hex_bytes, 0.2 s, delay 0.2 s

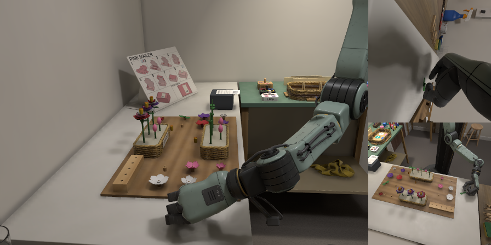R -26 463 663, -44 56 70, -84 0 -54, 4, tips 22 40 129, 24 73 131, 8 52 89, -13 48 79. Base. Camera 1261, -1 34 94, 100 4 0

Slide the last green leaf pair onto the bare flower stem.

7E380078580296A7FCF89800800800800800800800800800800800800800800800
